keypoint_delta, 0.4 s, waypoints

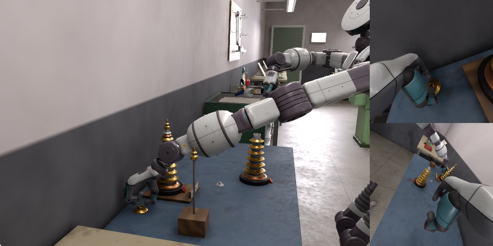R 483 276 1916, -2 100 -3, -53 -3 -84, 23, tips 24 28 133, 25 88 135, 9 54 93. L -162 582 1206, -2 100 -1, 100 2 -1, 14, tips 25 -34 133, 26 -82 135, 9 -54 93. Base. Camera 603, 0 21 98, 100 -1 0

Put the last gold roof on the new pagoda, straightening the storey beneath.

R500499500497501496502501504t500500500i499500500m500500500 L499515499499501500499501500t500500500i500502500m499500500 B500500500
